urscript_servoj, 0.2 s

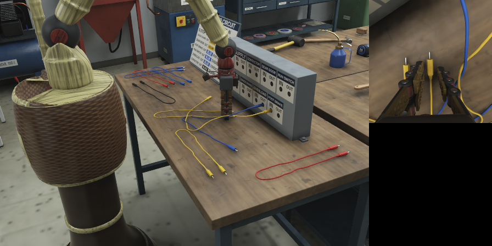R joints 13 36 33 83 0 28 15, 606 -128 20, 0 0 -100, -47 -88 0, 26. Torso joints 353. Base. Camera -33 -1325 716, 31 82 -47, 92 -38 -7
servoj([0.2203, 0.6313, 0.5712, 1.4533, 0.0029, 0.4819, 0.2626])
rq_move(205)
set_torso([0.353])
set_base([0.000, 0.000, 0.0000])

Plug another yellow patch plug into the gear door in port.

servoj([0.2201, 0.6334, 0.5720, 1.4524, 0.0022, 0.4799, 0.2634])
rq_move(224)
set_base([0.000, 0.000, 0.0003])
